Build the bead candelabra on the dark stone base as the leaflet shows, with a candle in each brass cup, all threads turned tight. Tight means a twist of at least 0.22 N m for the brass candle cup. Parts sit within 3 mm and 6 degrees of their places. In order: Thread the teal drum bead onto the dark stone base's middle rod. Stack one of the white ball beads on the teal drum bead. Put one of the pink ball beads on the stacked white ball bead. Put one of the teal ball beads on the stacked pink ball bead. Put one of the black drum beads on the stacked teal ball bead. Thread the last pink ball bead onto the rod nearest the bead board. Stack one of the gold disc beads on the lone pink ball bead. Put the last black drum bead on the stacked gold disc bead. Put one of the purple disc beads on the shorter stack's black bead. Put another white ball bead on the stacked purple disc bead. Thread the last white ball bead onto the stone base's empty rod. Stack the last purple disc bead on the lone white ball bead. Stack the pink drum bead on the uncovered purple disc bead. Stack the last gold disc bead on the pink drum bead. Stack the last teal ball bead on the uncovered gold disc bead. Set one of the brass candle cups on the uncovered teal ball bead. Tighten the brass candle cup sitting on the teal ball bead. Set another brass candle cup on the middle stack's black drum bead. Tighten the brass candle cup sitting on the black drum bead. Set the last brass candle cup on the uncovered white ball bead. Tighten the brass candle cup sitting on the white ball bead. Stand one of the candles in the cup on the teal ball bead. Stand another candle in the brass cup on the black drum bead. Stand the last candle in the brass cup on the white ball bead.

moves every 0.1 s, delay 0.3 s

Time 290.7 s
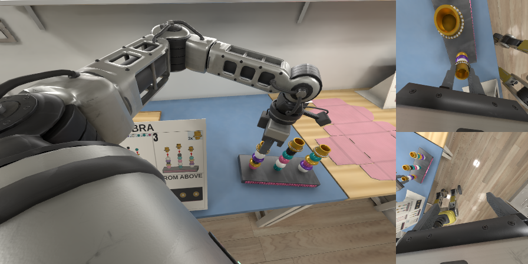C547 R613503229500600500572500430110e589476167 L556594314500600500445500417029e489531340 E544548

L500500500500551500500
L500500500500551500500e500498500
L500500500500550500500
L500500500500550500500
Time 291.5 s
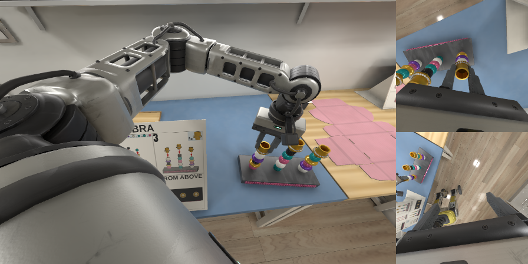C547 R613504229500600500572500430110e589476167 L556594314500600500416500554029e489531340 E544548

L500500500500550500500e501497499
L500500500500547500512
L500500500500529500500
L500500500500510500500
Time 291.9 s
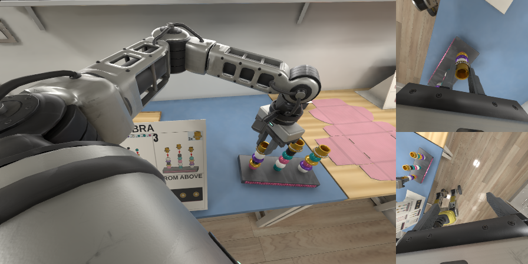C547 R613504229500600500572500430110e589476167 L556594314500600500478500597029e489532340 E544548

hold
hold
hold
L500500500500478500500
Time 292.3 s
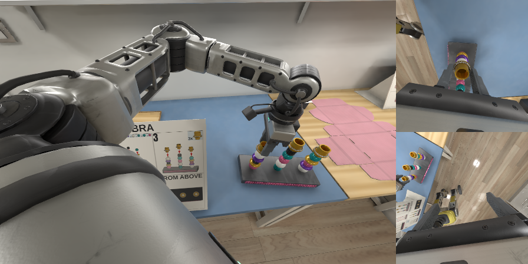C547 R613503229500600500572500430110e589476167 L556594314500600500523500597041e489531340 E544548

L500500500500457500500
L500500500500450500500
L501500500500450500500
L500500500500450500500
L500500500500449500500e502497499
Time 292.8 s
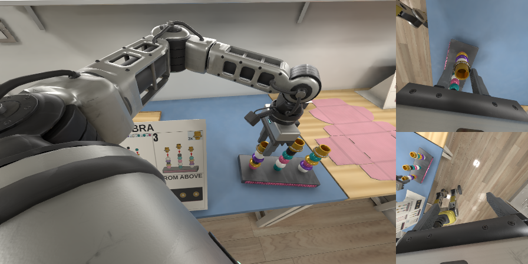C547 R613503229500600500572500430110e589476167 L556594314500600500491500600041e489531340 E544548

L500500500500449500500
L500500500500450500500
L500500500500450500500
L500500500500450500500
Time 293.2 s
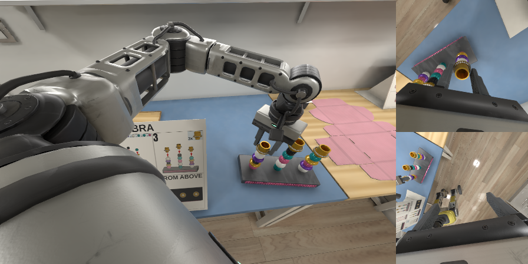C547 R613503229500600500572500430110e589476167 L556594314500600500423500564041e489531340 E544548

L500500500500450500500
L500500500500450500500
L500500500500449500500e500498500
L500500500500449500500
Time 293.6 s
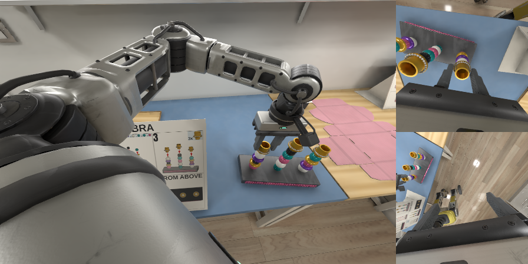C547 R613503229500600500572500430110e589476167 L556594314500600500400500493041e490531340 E544548

L500500500501450500500
L500500500501450500500
L500500500500450499500
L500500500500450499500e498499500
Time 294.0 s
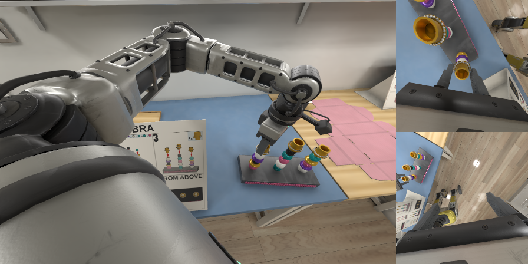C547 R613504229500600500572500430110e589476167 L556594314500600500434499425041e490531340 E544548

L500500500500450500500
L500500500500450500500
L500500500500449500500
L500500500500449500500e502498499
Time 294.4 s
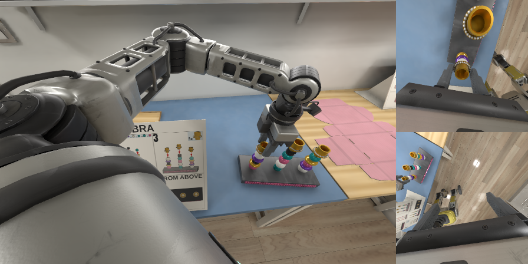C547 R613504229500600500572500430110e589476167 L556594315500600500505500400041e489531340 E544548

L500500500500450500500
L500500500500450500500
L500500500500450500500
L500500500500450500500
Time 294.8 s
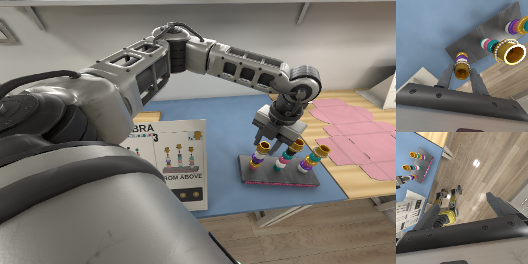C548 R613504229500600500572500430110e589476167 L556594314500600500574500433041e490531340 E544548

L500500500500450500500
L500500500500453500500e501498499
L500500500500471500500
L501500500500490500500
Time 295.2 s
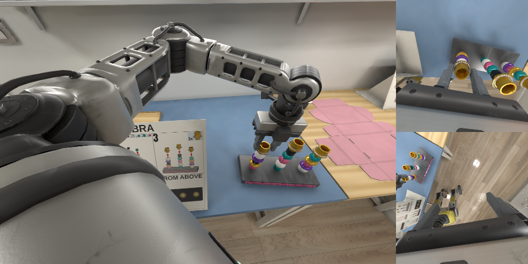C547 R613504229500600500572500430110e589476167 L556594314500600500600500503041e489532340 E544548

hold
L500500500
L499500500500504500478
L500500500500522500500
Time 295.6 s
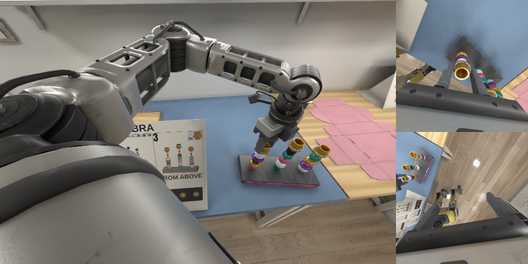C547 R613503229500600500572500430110e589476167 L556594314500600500588500547041e490531340 E544548

L500500500500541500500
L501500500500549500500
L501500500500550500500
L501500500500550500500
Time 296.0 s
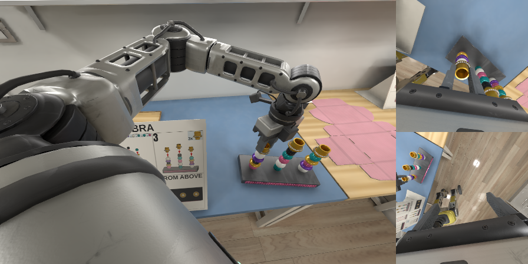C547 R613503229500600500572500430110e589476167 L556594314500600500594500533029e490531340 E544548

L501500500500551500500
L501500500500551500500e500498500
L501500500500550500500
L501500500500550500500
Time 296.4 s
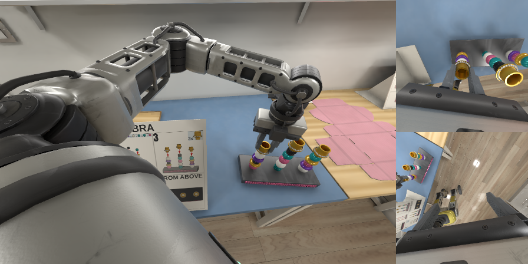C547 R613503229500600500572500430110e589476167 L556594314500600500591500459029e490531340 E544548

L501500500500551500500
L501500500500551500500
L501500500500550500500
L501500500500550500500
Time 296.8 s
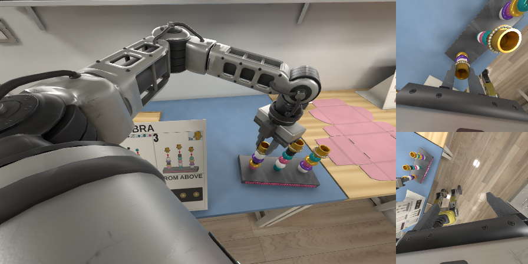C547 R613504229500600500572500430110e589476167 L556594314500600500537500407029e490531340 E544548

L501500500500551500500e501496499
L501500500500551500500
L501500500500550500500
L501500500500550500500
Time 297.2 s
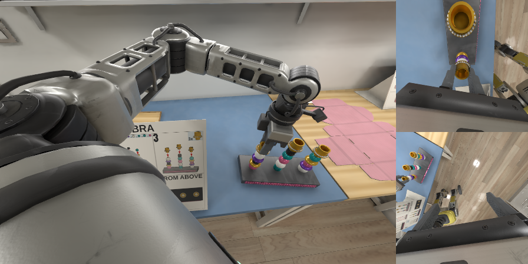C547 R613504229500600500572500430110e589476167 L556594314500600500461500408029e489532340 E544548

L501500500500550500500
L501500500500551500500
L501500499500551500500
L501500499500550500500
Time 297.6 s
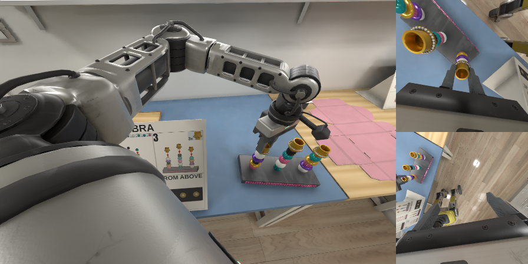C547 R613503229500600500572500430110e589476167 L556594315500600500408500461029e489531340 E544548

L501500499500550500500
L501500500501551500500
L500500500501551500500e502497499
L500500500500550500500
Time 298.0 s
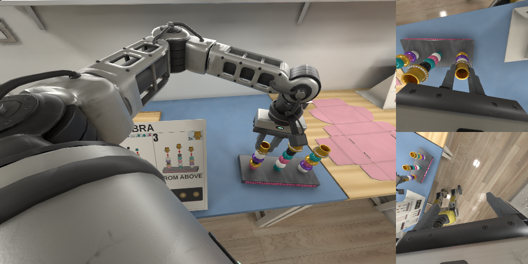C548 R613503229500600500572500430110e589476167 L556594314500600500407500537029e489531340 E544548

L500500500500550500500
L500500500500551500500
L500500500500547500512
L500500500500529500500
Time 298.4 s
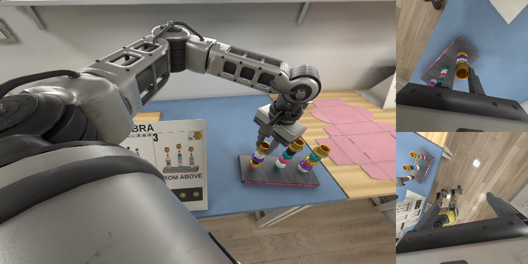C547 R613504229500600500572500430110e589476167 L556594315500600500460500591029e489531340 E544548

hold
hold
hold
hold
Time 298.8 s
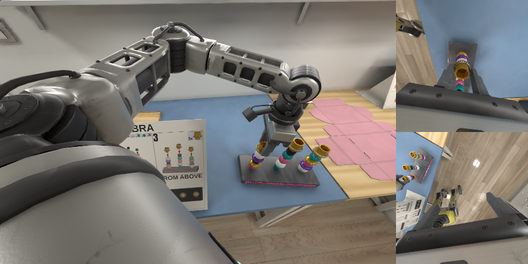C547 R613503229500600500572500430110e589476167 L556594314500600500522500598041e489531340 E544548

L500500500500477500500
L500500500500454500500
L500500500500446500500e502497499
L500500500500446500500
L500500500500446500500
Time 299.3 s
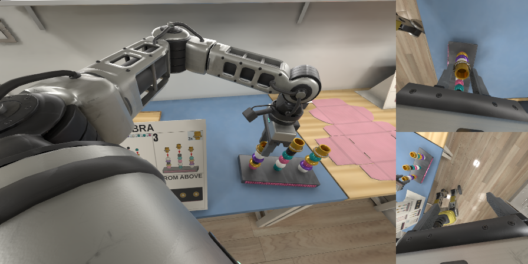C547 R613503229500600500572500430110e589476167 L556594314500600500509500600041e489532340 E544548

L500500500500446500500
L500500500500446500500
L500500500500446500500
L500500500500446500500e501497499
